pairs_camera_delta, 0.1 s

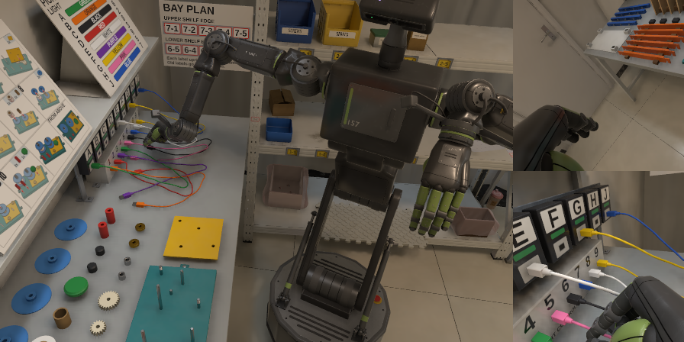R -397 -104 1475, -74 54 40, -8 -66 74, 0, tips 15 42 124, 18 52 126, 6 43 70, -9 40 62, -21 40 56. L 323 72 799, -6 80 60, 44 -52 73, 96, tips 15 12 123, 21 -106 124, 4 -106 125, -13 -107 122, -28 -104 102. Base. Camera 889, 6 -80 -60

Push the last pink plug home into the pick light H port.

R: position x=+0 y=+9 z=+11 rotation rx=+0.0 ry=+0.2 rz=-0.1 thumb thumb_x=+1 thumb_y=+3 thumb_z=-1 index index_x=+0 index_y=-3 index_z=-1 middle middle_x=+0 middle_y=+0 middle_z=-3 ring ring_x=-1 ring_y=+1 ring_z=-2 little little_x=+0 little_y=+0 little_z=-2 | L: position x=+0 y=+0 z=+0 rotation rx=+0.0 ry=-0.1 rz=+0.1 | base forward=+0 left=+0 turn_left=+0.0
